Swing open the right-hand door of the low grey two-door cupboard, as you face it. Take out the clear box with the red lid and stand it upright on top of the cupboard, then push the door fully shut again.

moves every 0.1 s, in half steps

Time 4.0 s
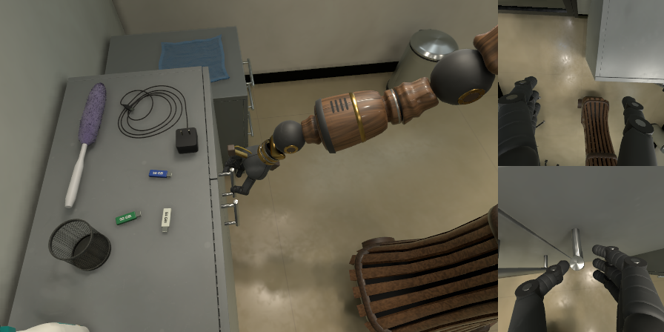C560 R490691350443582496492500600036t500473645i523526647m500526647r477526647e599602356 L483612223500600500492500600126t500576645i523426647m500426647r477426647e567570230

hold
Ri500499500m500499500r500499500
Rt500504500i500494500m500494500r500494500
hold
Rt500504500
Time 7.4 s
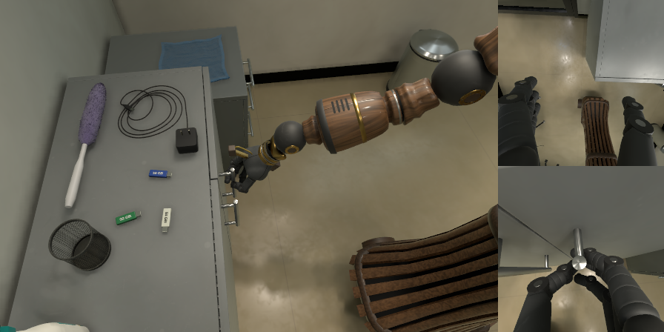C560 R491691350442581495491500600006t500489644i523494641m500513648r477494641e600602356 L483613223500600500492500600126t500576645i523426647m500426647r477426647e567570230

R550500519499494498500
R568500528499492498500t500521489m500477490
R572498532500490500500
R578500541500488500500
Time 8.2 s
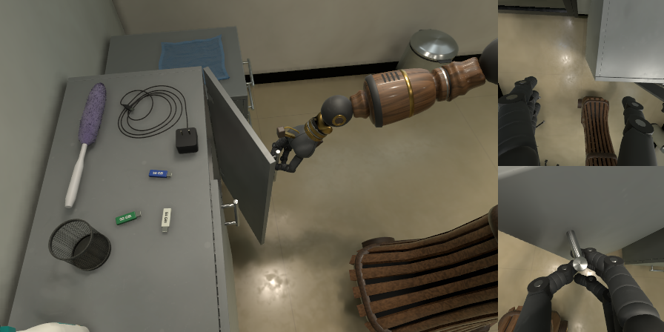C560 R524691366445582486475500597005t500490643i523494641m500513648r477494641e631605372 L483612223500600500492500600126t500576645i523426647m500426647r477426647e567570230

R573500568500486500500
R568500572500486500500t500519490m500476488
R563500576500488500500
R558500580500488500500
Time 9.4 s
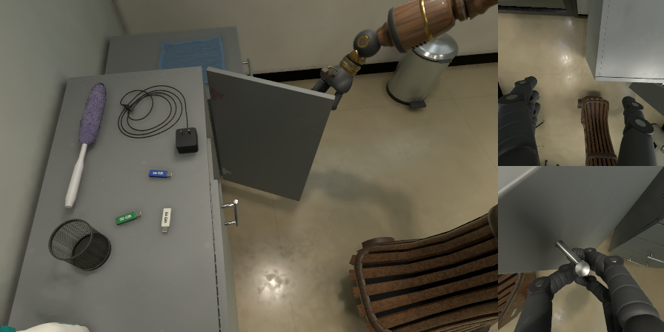C560 R557691420451582470448500585003t500492643i523494641m500513648r477494641e644585411 L483612223500600500492500600126t500576645i523426647m500426647r477426647e567570230

R512500587500490500500i500499500m500474487r500499500
R504500573500492500500
R502500557500494500500
R502500538500496500500t500513494
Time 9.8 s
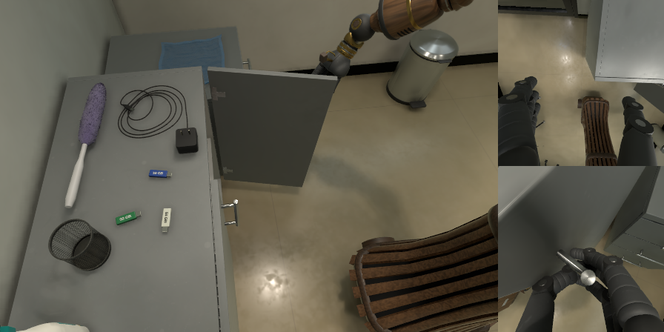C560 R557691434452581467443500582000t500498641i523494641m500508646r477493640e634584414 L483613223500600500492500600126t500576645i523426647m500426647r477426647e567570230

R507498523t500514492i500499500m500484494r500500501
Rt500515490i500498499r500499500
Rt500516490m500483493
R505500502501500497500i500498499m500481492r500498499
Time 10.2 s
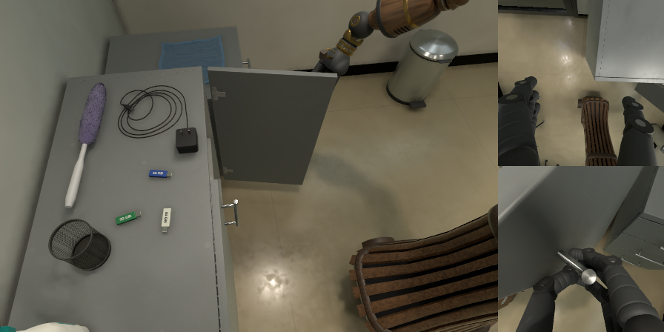C560 R558691436453581466442500582000t500499641i523493641m500510648r477492641e631584414 L483612223500600500492500600126t500576645i523426647m500426647r477426647e567570230

Ri500498500
hold
Rt500512493m500485494
R502500506t500504498i500499499m500495498
R501500508t500499500i500501499m500501500r500501500
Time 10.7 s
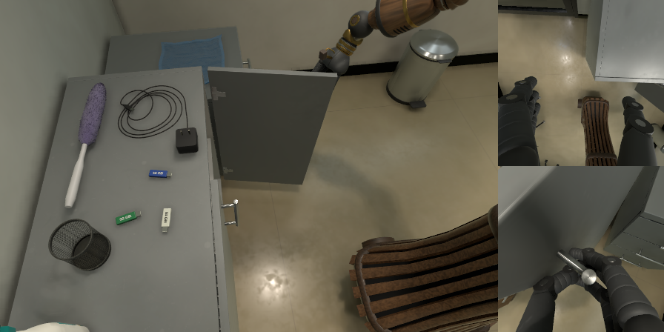C560 R558691436453582466442500581000t500499641i523492641m500510648r477491640e631584414 L483612223500600500492500600126t500576645i523426647m500426647r477426647e567570230

R505498513t500498500i500503500m500502500r500503501
R512498519t500497500i500505501m500503500r500505501
R527496531t500496499i500506501m500504499r500506501
R543490539t500484501i500516503m500510498r500516503
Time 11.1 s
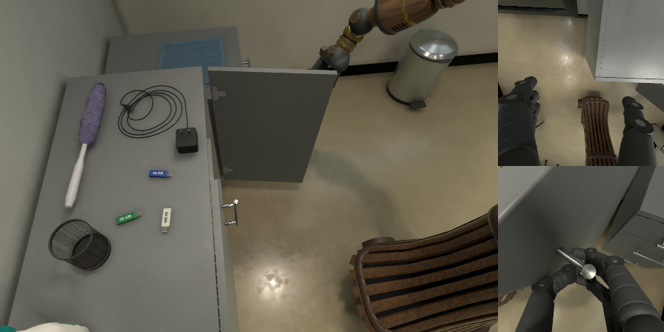C560 R559691440453581466442500581004t500496642i523496641m500517650r477495641e629583415 L483613223500600500492500600126t500576645i523426647m500426647r477426647e567570230

R551470545t500475502i500522504m500512497r500522504
R547446544500504500500t500481502i500520503m500504495r500522504
R526418535500508500500t500486502i500513499m500497495r500517503
R501400515501510502500t500491502i500502497m500496498r500510502
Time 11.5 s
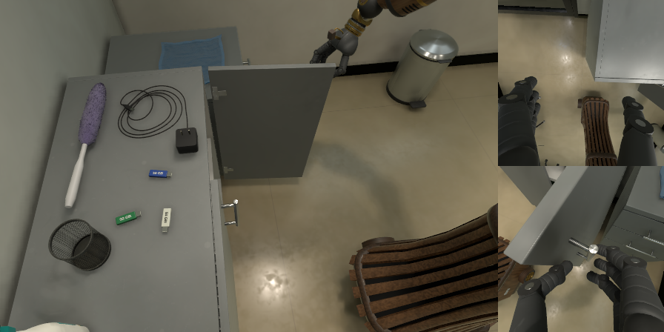C560 R564680449453582468444500583033t500477644i523528648m500528646r477517645e638573423 L483613223501600500492500600126t500576645i523426647m500426647r477426647e567570230

R470398490500510504500t500498501i500499498m500496500
R450410476497510503500t500501501i500498500m500497502
R435424465497510503500t500502500i500496500
R430434456497510503500
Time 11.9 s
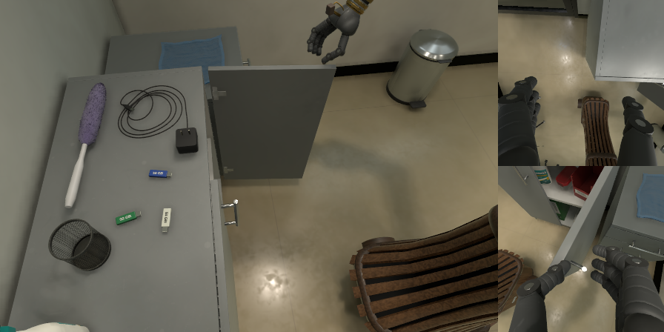C560 R555660445449581471450499587032t500475645i523526646m500524647r477522646e641553436 L483612223500600500492500600126t500576645i523426647m500426647r477426647e567570230

R432446445497510503500m500499500
R435456435497510503500
R441464435498510505500r500501500
R446472437498510505500
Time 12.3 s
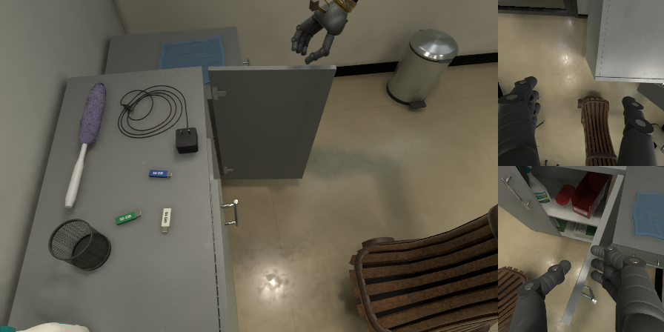C560 R540650431445579474457500590031t500475645i523524646m500524647r477522646e637547438 L483612223500600500492500600126t500576645i523426647m500426647r477426647e567570230

R450476436498510505500
R454474434497510503500
R458472435497510503500
R457470431498510505500
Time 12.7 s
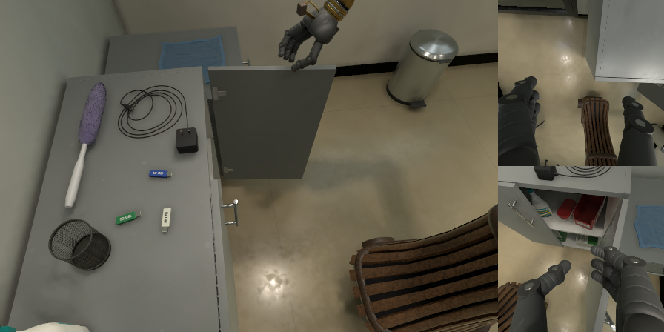C560 R530644417441577477464500593031t500475645i523523646m500524647r477523646e637553436 L483612223500600500492500600126t500576645i523426647m500426647r477426647e567570230

R454468425498510505500
R455464421498512505500 L500500496
R454460419500514506500 L499500492
R455458416500514506500 L499500481
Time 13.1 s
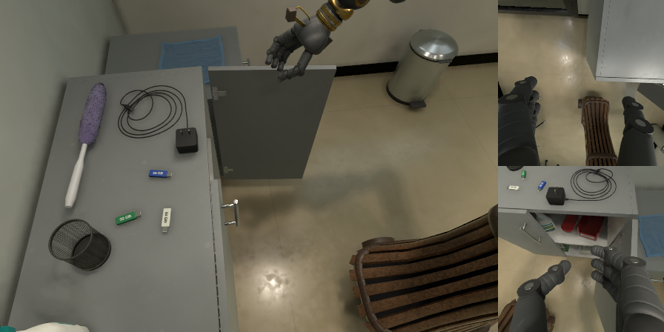C560 R519636399436574482473500596031t500475645i523523646m500523647r477523646e637567428 L483612222500600500492500600126t500576645i523426647m500426647r477426647e567570229

R455454416498514507500 L501498468
R457452416498512507500 L501498457
R459452415498512507500 L499498451
R462454416498512507500 L498500449
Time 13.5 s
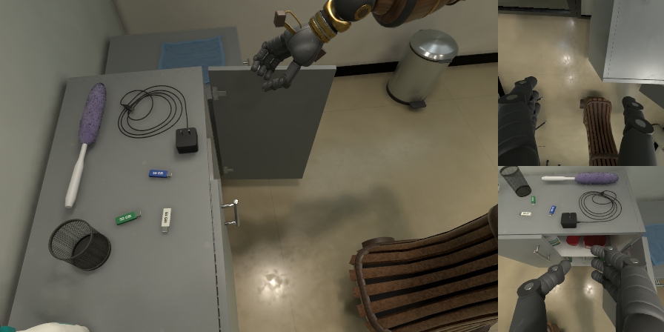C560 R509626381430571488482500598031t500475645i523523646m500523647r477523646e633586411 L483612213500600500492500600126t500576645i523426647m500426647r477426647e567568224

R463456420500512506500 L499500447
R470460432500510504500 L500500451
R477466445500508504500 L500498460
R483478461500506504500 L499498470
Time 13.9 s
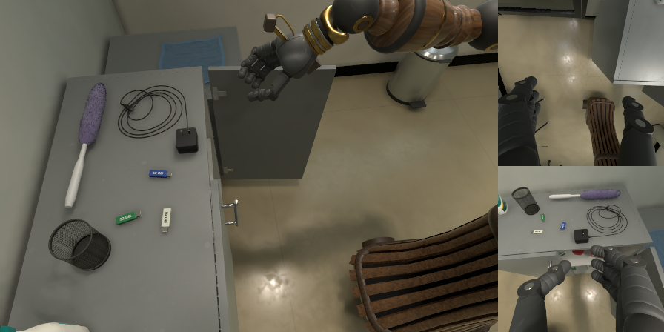C560 R502617365427568493490500600031t500475645i523523646m500523647r477523646e626600388 L483613203500600500492500600126t500576645i523426647m500426647r477426647e566566218

R491486478499504503500 L500498483
R496492491 L502498493
hold
R500500500
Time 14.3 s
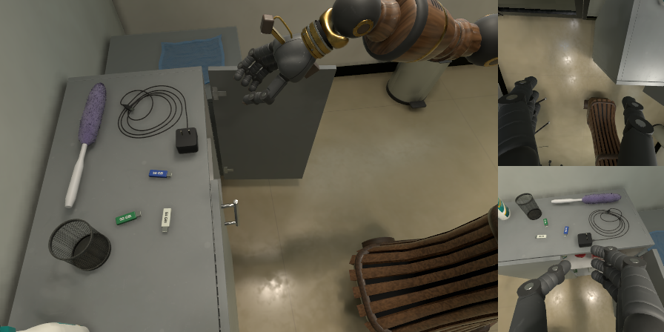C560 R501615362426567494492500600031t500475645i523523646m500523647r477523646e624602383 L483612200500600500492500600126t500576645i523426647m500426647r477426647e566565216

L500500500
hold
hold
R502502499 L500500500
R502506499e501508497 L500506500e500508500
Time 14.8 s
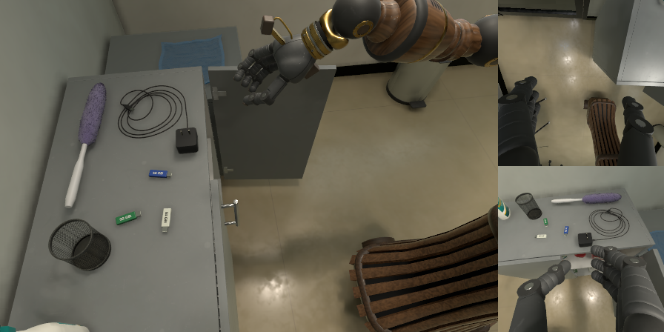C560 R501615362426567494492500600031t500475645i523523646m500523647r477523646e624602382 L482613200500600500492500600126t500576645i523426647m500426647r477426647e566565216

R500512500e500516500 L502512499e500516500
R500518500e500522500 L502520499e500522500
R500524500e500526500 L500526500e500526500
R500532500e500534500 L500532500e500534500
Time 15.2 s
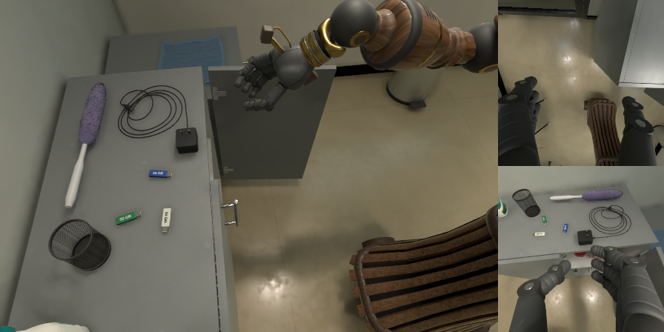C560 R501621362426567494492500600031t500475645i523523646m500523647r477523646e624607382 L483618200500600500492500600126t500576645i523426647m500426647r477426647e566569216

R501538502e500540500 L501536502e500540500
R501542502e502542499 L500542500e500542500
R500546500e503542497 L500548500e500542500
R500550500e504542494 L500550500e500542500
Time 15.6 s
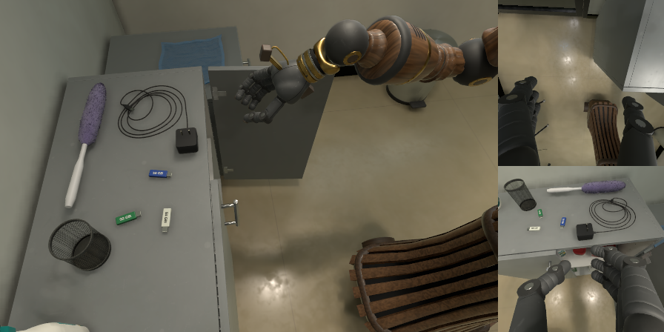C560 R501631362426567494492500600031t500475645i523523646m500523647r477523646e624616382 L483628200500600500492500600126t500576645i523426647m500426647r477426647e566579216

R502546499e503542497 L502546499e500542500
R502540499e502542499 L502538499e500542500
R500540500e500542500 L500538500e500542500
R501542502e500542500 L500540500e500542500
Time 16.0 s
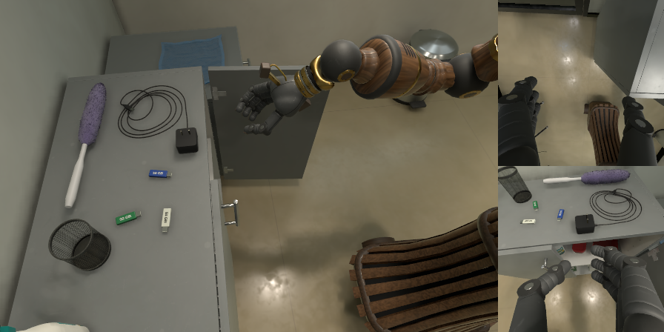C560 R501641362426567494492500600031t500475645i523523646m500523647r477523646e625625382 L483638200500600500492500600126t500576645i523426647m500426647r477426647e566588216

R501542502e502542499 L500540500e500542500
R500540500e501542497 L500540500e500542500
R500538500e499542498 L500538500e500542500
R502538499e500542500 L503540501e500542500
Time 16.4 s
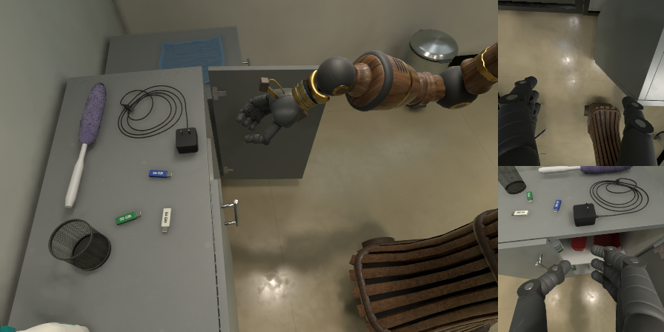C560 R501650362426567494492500600031t500475645i523523646m500523647r477523646e625635382 L483647200500600500492500600126t500576645i523426647m500426647r477426647e566597216

R502542499e501540497 L501542502e500542500
R500540500e501540497 L500540500e500540500
R500538500e500540500 L500536500e500540500
R500536500e500540500 L502536499e500540500
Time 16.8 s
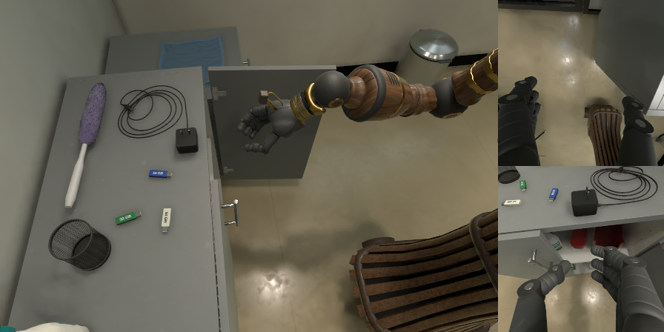C560 R501659362426567494492500600031t500475645i523523646m500523647r477523646e625644382 L483656200500600500492500600126t500576645i523426647m500426647r477426647e566606216

R501538502e500540500 L502538499e500540500
R501540502e502540499 L500542500e500540500
R502540499e501540497 L500540500e500540500
R500538500e501540497 L500538500e500540500
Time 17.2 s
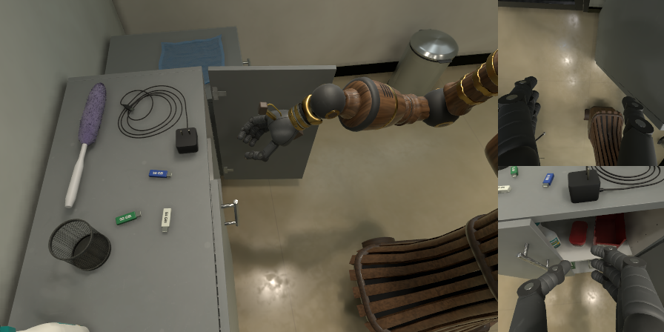C560 R501668362426567494492500600031t500475645i523523646m500523647r477523646e625652382 L483665200500600500492500600126t500576645i523426647m500426647r477426647e566615216

R500538500e500540500 L500538500e500540500
R500538500e500540500 L500536500e500540500
R500540500e501540497 L500538500e500540500
R500538500e501540497 L500540500e500540500
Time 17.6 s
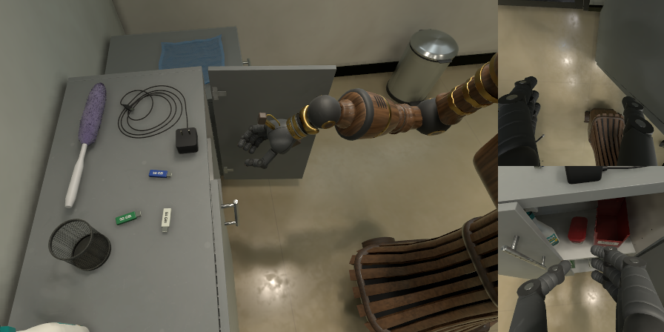C560 R501677362426567494492500600031t500475645i523523646m500523647r477523646e625661382 L483674200500600500492500600126t500576645i523426647m500426647r477426647e566624216

R502538499e500540500 L502538499e500540500
R502538499e502540499 L502538499e500540500
R501538502e500540500 L500538500e500540500
R500538500e500540500 L500540500e500540500
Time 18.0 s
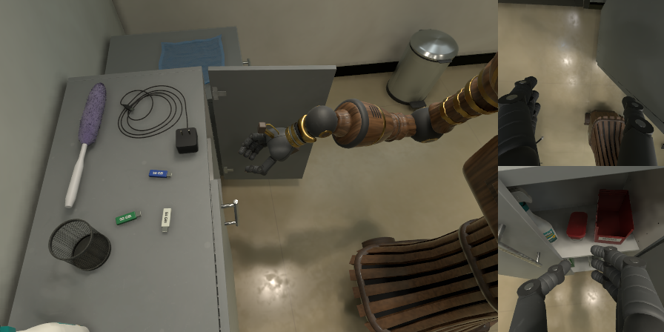C560 R501686362426567494492500600031t500475645i523523646m500523647r477523646e625670382 L483683200500600500492500600126t500576645i523426647m500426647r477426647e566633216

R500540500e499540498 L500540500e500540500
R500540500e501540497 L500540500e500540500
R500538500e500540500 L500538500e500540500
R500536500e500540500 L501536502e500540500
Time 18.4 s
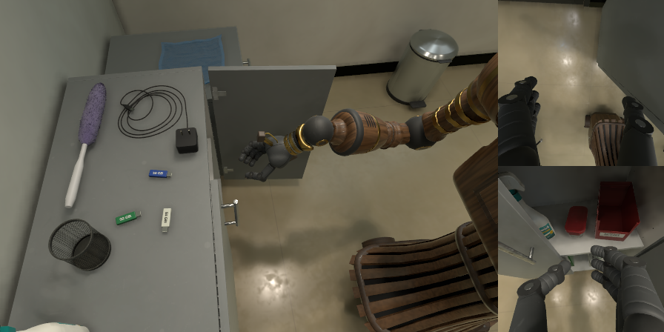C560 R501694362426567494492500600031t500475645i523523646m500523647r477523646e625679382 L483691200500600500492500600126t500576645i523426647m500426647r477426647e566642216

R500538500e500540500 L501538502e500540500
R501538502e502540499 L502538499e500540500
R503540501e502540499 L502540499e500540500
R502540499e501540497 L500538500e500540500
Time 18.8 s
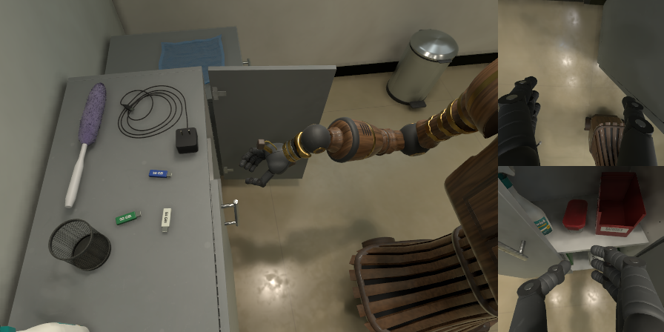C560 R501704362426567494492500600031t500475645i523523646m500523647r477523646e625688382 L483701200500600500492500600126t500576645i523426647m500426647r477426647e566651216

R500538500e499540498 L500538500e500540500
R500538500e499540498 L500538500e500540500
R500534500e498540501 L500536500e500540500
R500528500e496540501 L500528500e499538498
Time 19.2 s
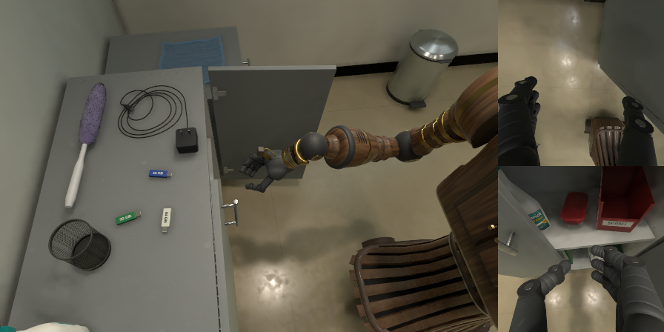C560 R501712362426567494492500600031t500475645i523523646m500523647r477523646e624697382 L483709200500600500492500600126t500576645i523426647m500426647r477426647e566660216

R500522500e496532501 L500520500e499532498
R500516500e500522500 L500516500e500520500
R500510500e500512500 L500510500e500510500
hold
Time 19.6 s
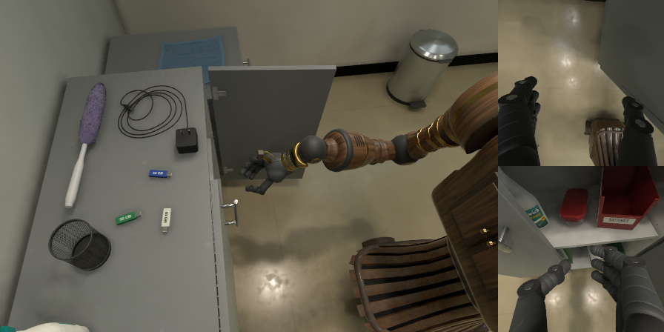C560 R501715362426567494492500600031t500475645i523523646m500523647r477523646e624702383 L483712200500600500492500600126t500576645i523426647m500426647r477426647e566665216

L502502499
hold
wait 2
R493502503t500491500i500509501m500509500r500509500
R480502503501502502500t500483500i500517501m500517500r500517500
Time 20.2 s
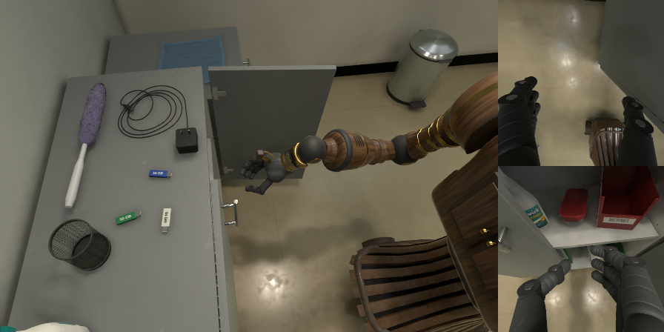C560 R500715362426567494492500600033t500474645i523524646m500525647r477524646e623702383 L483712200500600500492500600126t500576645i523426647m500426647r477426647e566665216

R459502505t500475500i500524500m500524500r500524500
R441506503t500472500i500527500m500527500r500528500
R425506499499502503500t500471500i500527500m500527500r500529500
R414506492t500476500i500524500m500523500r500525500
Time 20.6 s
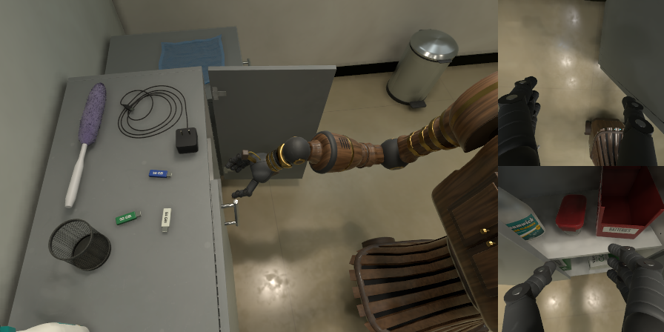C560 R488716363425566495493500600089t500447646i523554647m500554648r477554647e613702377 L483712200500600500492500600126t500576645i523426647m500426647r477426647e566665216

R409506485500502504500i500516499m500516499
R410506483t500490499
R410506478501502502500t500493499
R412508476501504502500
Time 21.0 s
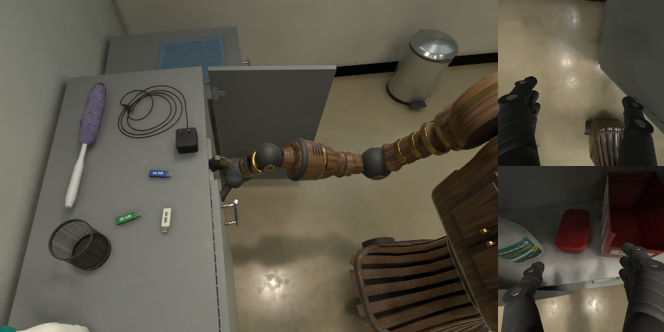C560 R467718359424564496495500600120t500431645i523569647m500569647r477570647e595699367 L483712200500600500492500600126t500576645i523426647m500426647r477426647e566665216

R415512473t500498500
R417514472500504500500
R427518476
R440522484500504500500m500501500
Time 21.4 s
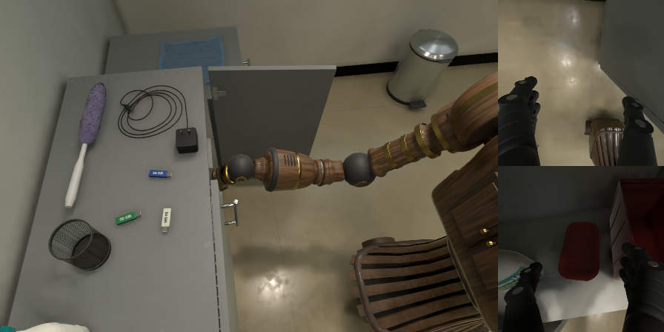C560 R449721353423564498497500600123t500428645i523569647m500569647r477570647e579691358 L483712200500600500492500600126t500576645i523426647m500426647r477426647e566665216

R460522492500504500500
R479516495499502498500
hold
hold
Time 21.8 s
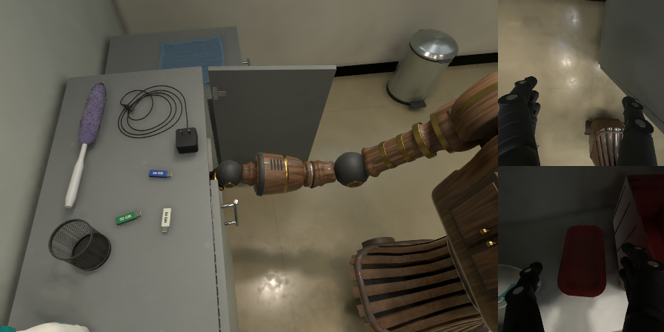C560 R443725352424565499499500600124t500429645i523569647m500570647r477570647e573686356 L483712200500600500492500600126t500576645i523426647m500426647r477426647e566665216

hold
R501500502
R500502500
R496508500
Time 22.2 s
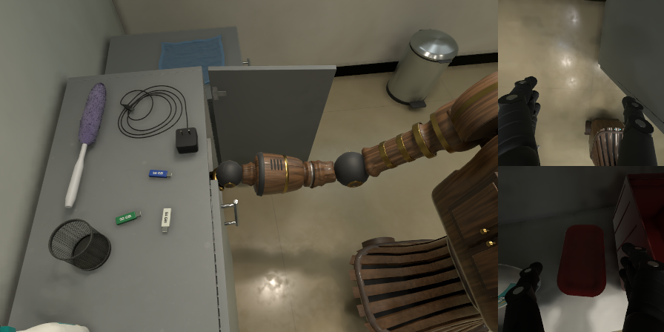C560 R443725352424565499499500600124t500429645i523569647m500570647r477570647e573687356 L483712200500600500492500600126t500576645i523426647m500426647r477426647e566665216

R492516501500502500500
R484530502
R477540500
R477546500500502500500
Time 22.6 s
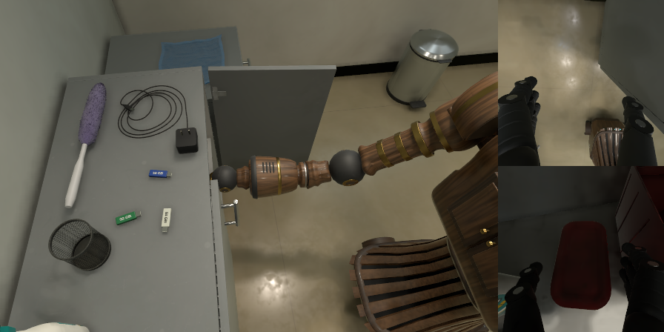C560 R438733352424565500500500600124t500429645i523569647m500570647r477570647e568683355 L483712200500600500492500600126t500576645i523426647m500426647r477426647e566665216

R478544500
R483532500
R489520500
R496510500
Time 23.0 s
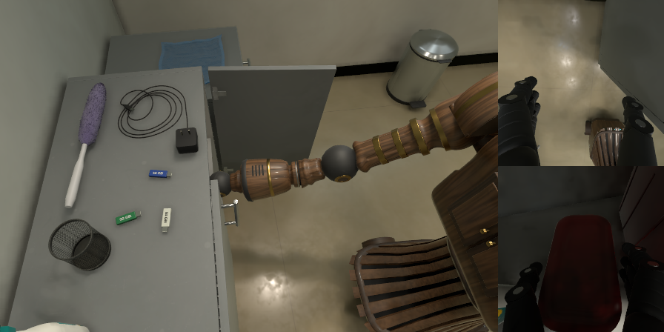C560 R435740352424565500501500600124t500429645i523569647m500570647r477570647e561675354 L483712200500600500492500600126t500576645i523426647m500426647r477426647e566665216

hold
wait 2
Rt500508500i500491500m500492500r500492500
Rt500511500i500488500m500488500r500489500
Rt500511500i500488500m500489500r500489500
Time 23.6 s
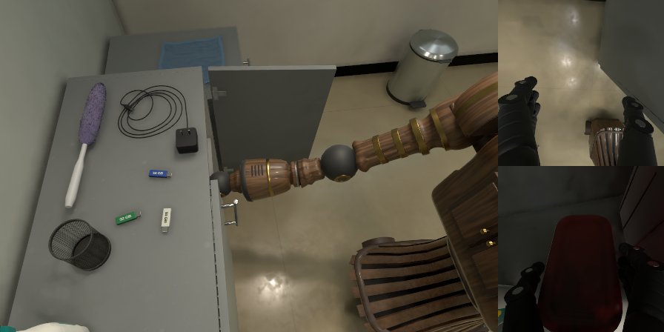C560 R435740352424565500501500600111t500434646i523562647m500563647r477564647e561674354 L483712200500600500492500600126t500576645i523426647m500426647r477426647e566665216

Rt500508499i500489499m500489499r500490499
Rt500506500i500488500m500489500r500489500
Rt500505499i500501500m500488500r500489500
Rt500493499m500488500r500488500
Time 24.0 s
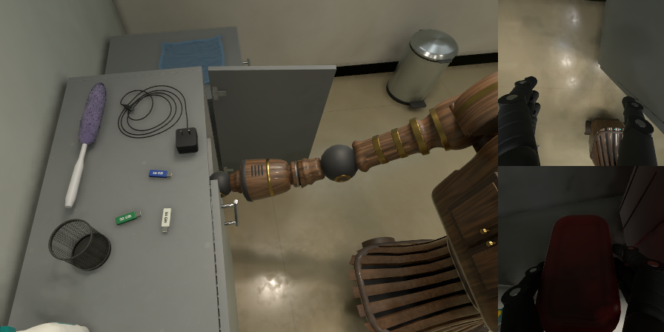C560 R435740352424565500501500600092t500441645i523554646m500551647r477551647e561675354 L483712200500600500492500600126t500576645i523426647m500426647r477426647e566665216

Rt500498500i500496500m500499500r500501500
Rt500505501i500492500m500498500r500501500
Rt500515502i500490500r500501500
Rm500497500r500497500
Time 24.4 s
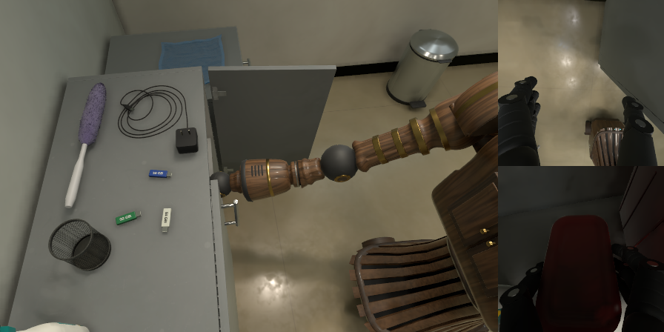C560 R435740352424565500501500600093t500440645i523553646m500551646r477549647e561675354 L483712200500600500492500600126t500576645i523426647m500426647r477426647e566665216

Rt500515501i500488500m500491500r500493500
Ri500486500m500489500
Ri500485500m500488500
hold
hold
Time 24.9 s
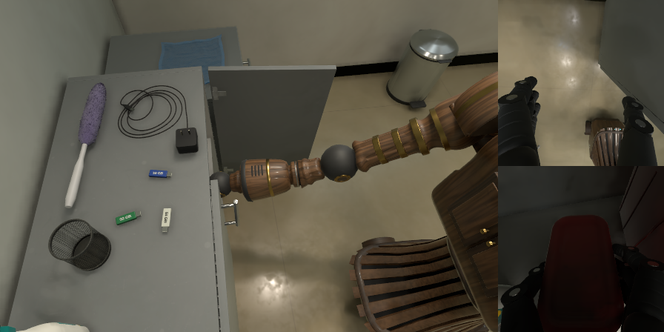C560 R435740352424565500501500600089t500444645i523553646m500551646r477544647e561675354 L483712200500600500492500600126t500576645i523426647m500426647r477426647e566665216

hold
R501496502
hold
R502498499
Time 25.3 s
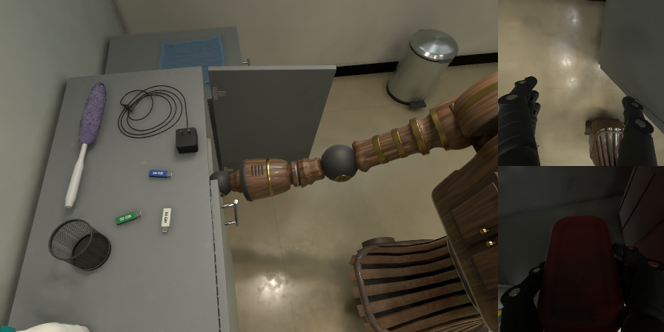C560 R435739352424565500501500600089t500444645i523553646m500551646r477544647e561675354 L483712200500600500492500600126t500576645i523426647m500426647r477426647e566665216

hold
hold
hold
R502490499
R504478499501498502500
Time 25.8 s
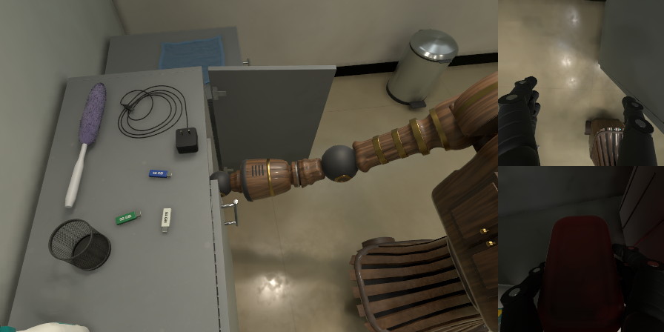C560 R435739352424565500501500600089t500444645i523553646m500551646r477544647e562676354 L483712200500600500492500600126t500576645i523426647m500426647r477426647e566665216

R511462496501494502500
R522450491500488500500
R538442492500482500500
R550438496500478500500
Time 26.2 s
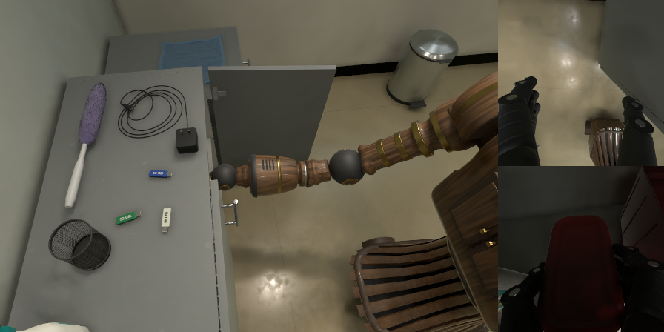C560 R440729351424565494492500600089t500444645i523553646m500551646r477544647e570684356 L483712200500600500492500600126t500576645i523426647m500426647r477426647e566665216

R563440508500478500500
R578446524500480500500
R586456540500482500500
R589462548500486500500
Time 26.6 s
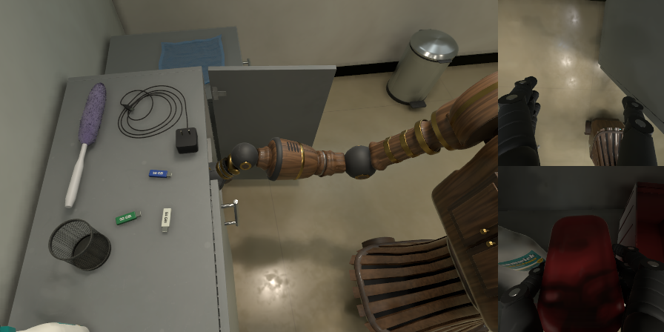C560 R457717355426565483477500597089t500444645i523553646m500551646r477544647e585694367 L483712200500600500492500600126t500576645i523426647m500426647r477426647e566665216

R591464542498488501500
R592462534498490501500
R592454523500490500500
R588444512500488500500
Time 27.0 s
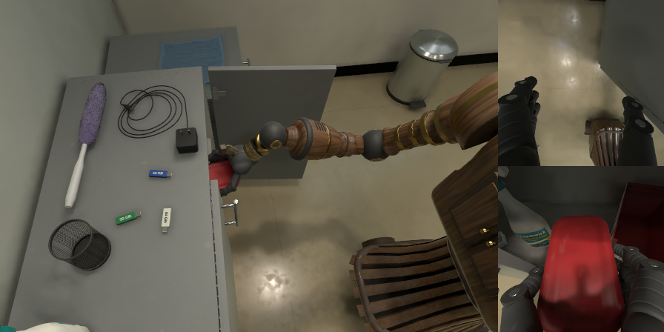C560 R477709362428565477469500595089t500444645i523553646m500551646r477544647e601696385 L483712200500600500492500600126t500576645i523426647m500426647r477426647e566665216

R583434505500488500500
R577428501500488500500
R570422499499488498500
R563414497497490499500
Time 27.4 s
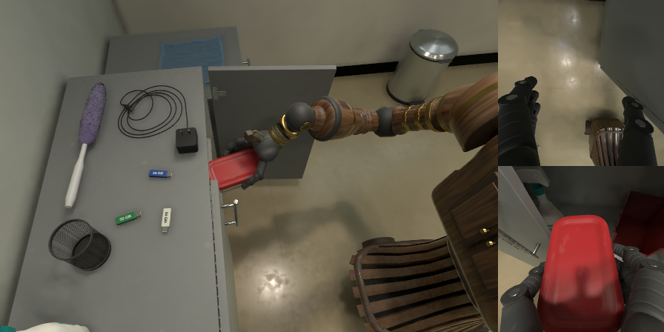C560 R495693362430565470460499592089t500444645i523553646m500551646r477544647e610689404 L483712200500600500492500600126t500576645i523426647m500426647r477426647e566665216

R555408492498490501500
R545406489500488500500
R533400485500488500500
R521398481500490500500
